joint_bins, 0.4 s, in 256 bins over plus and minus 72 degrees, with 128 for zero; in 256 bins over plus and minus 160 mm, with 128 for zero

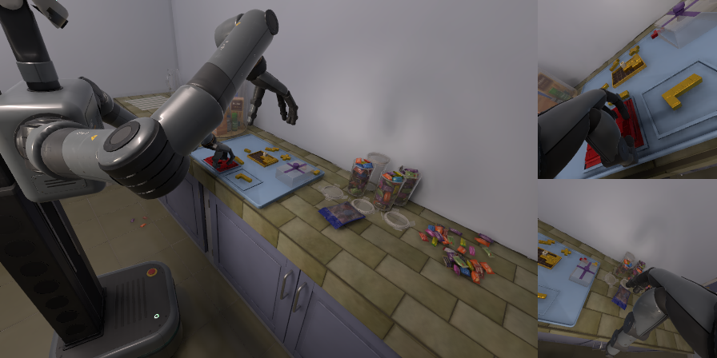R joints 80 78 -44 97 -99 88 -143, 566 -205 1119, 1 0 -100, 100 0 1, 96, tips 17 -11 123, 29 104 124, 6 105 125, -18 105 121. L joints 28 40 -49 119 11 -101 84, 532 142 784, -1 1 -100, -89 -45 0, 17, tips 16 -23 108, 26 -68 109, 6 -45 64, -13 -42 57. Torso joints 546. Base. Camera 257 -792 1345, 41 74 -54, 90 -44 8

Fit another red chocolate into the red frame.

128 128 128 128 128 128 128 255 128 128 128 128 128 128 128 128 128 128 128 128 127 129 128 127 128 130 128 5 128 128 128 128 128 128 128 128 128 128 128 128 128 128 128 128
